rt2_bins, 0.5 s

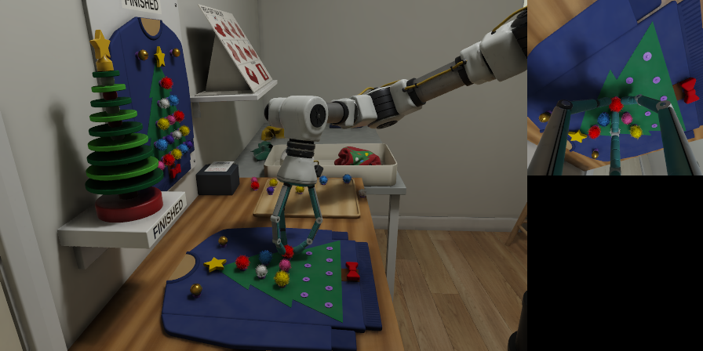R 558 -11 859, 14 23 -96, -50 86 13, 21, tips 0 -15 198, 15 10 198, -15 9 198. Base. Camera 466 717 1281, 17 -93 -32, -98 -16 -6

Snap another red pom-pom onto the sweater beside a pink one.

0 128 128 123 128 128 128 246 128 129 128 128 128 128 127 126 128 128 128 128
